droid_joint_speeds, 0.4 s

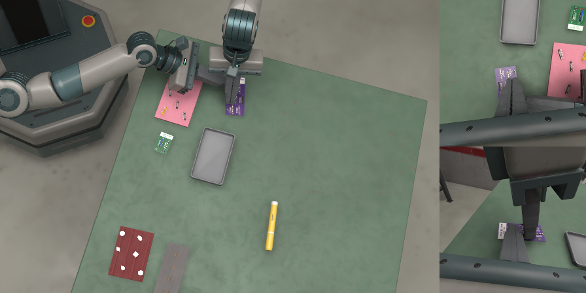R joints 57 -18 -78 81 -160 51 38, 545 454 820, 43 77 -47, 87 -49 0, 0. L joints 44 63 -30 110 -106 97 10, 579 439 823, 24 -10 -96, -39 -92 0, 1. Torso joints 571. Camera 1167 61 2394, -28 18 -94, 37 93 7

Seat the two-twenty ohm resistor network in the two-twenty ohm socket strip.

[0.00, 0.00, 0.00, 0.00, 0.00, 0.00, 0.00, 1.00, 0.08, -0.03, -0.01, -0.05, 0.01, 0.06, -0.02, 1.00, 0.000]
